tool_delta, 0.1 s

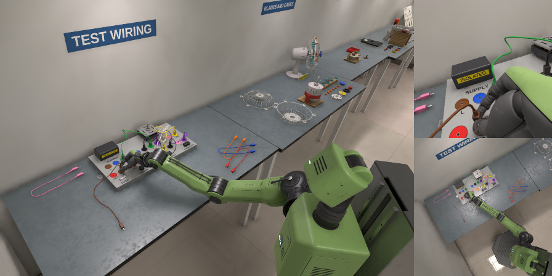R -308 901 918, -69 70 -18, -26 -1 96, 0, tips 16 38 124, 19 58 125, 7 46 63, -10 43 56. Base. Camera 957, 5 61 79, 100 -9 0

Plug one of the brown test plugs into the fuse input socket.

R494501506500499499500t502524490i501477489m500500500r500500500
